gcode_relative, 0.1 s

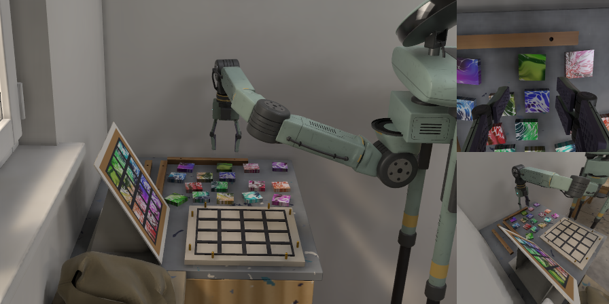R 672 -326 97, -1 0 -100, -100 3 1, 61. Base. Camera 707 1609 847, -2 -93 -37, -100 1 3

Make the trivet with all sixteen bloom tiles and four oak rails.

G91 G1 X0.1 Y-5.7 Z-14.0 A0.0 B0.0 C0.0 S58.3
